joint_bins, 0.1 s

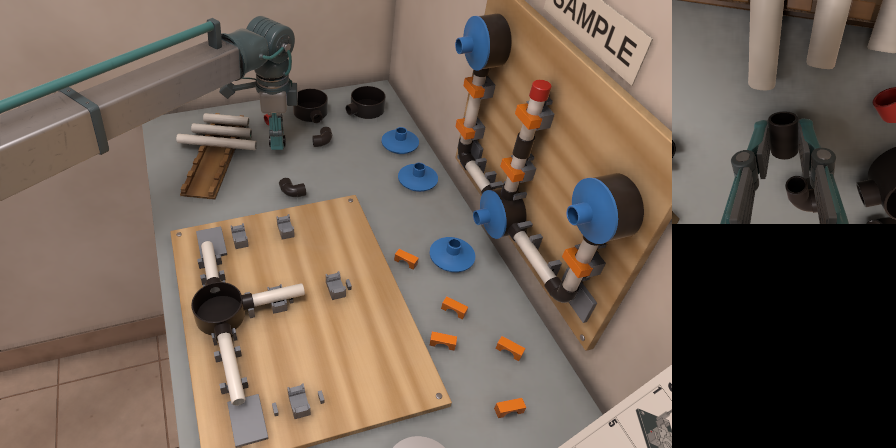R joints -34 85 254 258 0 -86 49, 854 541 882, 0 0 -100, 25 97 0, 24. Torso joints 696. Base. Camera 682 -455 1662, 20 66 -72, 96 -28 1

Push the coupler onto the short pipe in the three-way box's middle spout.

131 130 124 124 128 126 123 35 128 128 128 128
